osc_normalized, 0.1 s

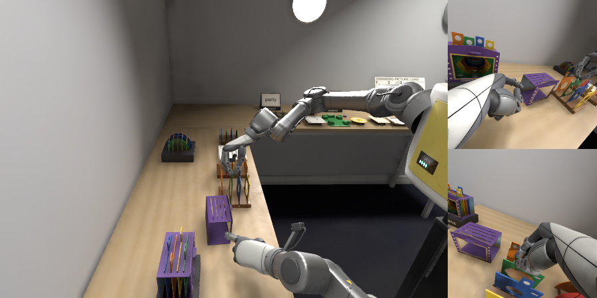R 639 -284 985, 8 34 -94, 100 1 9, 0, tips 17 43 134, 25 56 136, 7 56 135, -11 43 69. L 605 5 927, -14 -75 -64, -98 19 -1, 0, tips 27 -85 102, 31 -119 131, 6 -43 70, -10 -40 64. Base. Camera 712 522 1496, -4 -89 -46, -100 4 2

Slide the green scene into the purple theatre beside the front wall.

[-0.002, -0.004, 0.079, 0.000, 0.000, 0.000, 1.00, 0.000, 0.000, 0.000, -0.004, -0.013, -0.002, 0.000, -0.014, 0.001, 0.000, 0.000, -0.014, 0.000, 0.000, 0.000, 0.000, 0.000, 0.000, 1.00, 0.000, 0.000, 0.000, 0.000, 0.000, 0.000, 0.000, 0.000, 0.000, 0.000, 0.000, 0.000, 0.000, 0.000, 0.000]
